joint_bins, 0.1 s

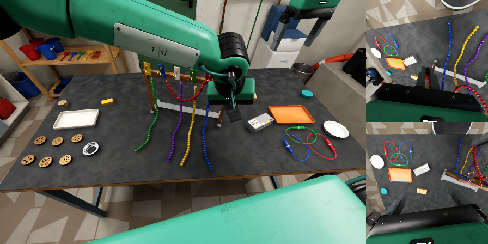R joints -17 127 23 97 125 -88 19, 520 -459 390, 0 0 -100, 0 100 0, 110. L joints 121 -7 -104 99 -75 51 -102, 418 -246 255, 15 -35 -92, 47 85 -25, 9. Torso joints 661. Camera 129 -21 598, 62 -15 -77, -24 -97 0

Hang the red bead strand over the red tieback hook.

128 128 128 128 128 128 128 255 129 124 117 133 108 120 146 1 128
